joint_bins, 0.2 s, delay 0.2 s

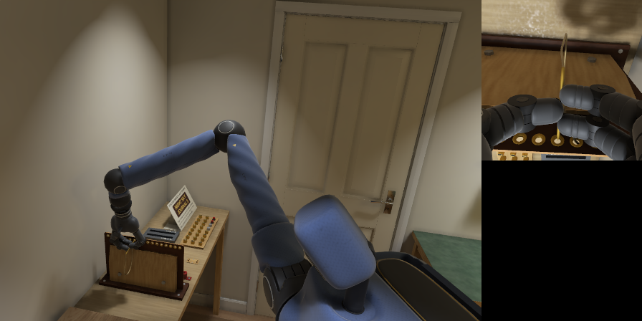R joints -8 122 -15 100 -70 16 127, 513 -848 215, -9 -22 -97, 91 -41 0, 0, tips 0 -10 159, 15 7 160, -15 7 160. Torso joints 645. Base. Camera 442 474 1073, -26 -91 -33, -97 25 7

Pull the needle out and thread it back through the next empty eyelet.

108 137 135 133 123 112 142 0 128 128 128 128 127 128 128 128 128 128 128 128 128
